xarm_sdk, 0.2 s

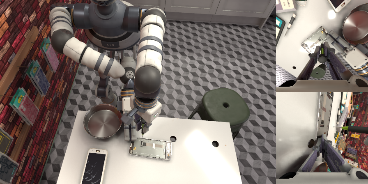R 579 156 23, 82 11 -55, 55 8 83, 0. L 586 203 128, 5 0 -100, -67 -74 -4, 10. Camera 891 196 745, -59 -3 -81, -8 100 2
right.set_servo_cartesian([579.2, 156.1, 23.4, 123.7, 0.2, 97.9])
right.set_gripper_position(0)
left.set_servo_cartesian([585.5, 202.6, 127.9, -177.8, -2.2, -41.9])
left.set_gripper_position(71)

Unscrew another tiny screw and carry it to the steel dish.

right.set_servo_cartesian([579.2, 156.1, 19.4, 124.2, 0.3, 97.9])
left.set_servo_cartesian([581.2, 162.1, 139.3, -176.9, -2.6, -51.9])
left.set_gripper_position(2)
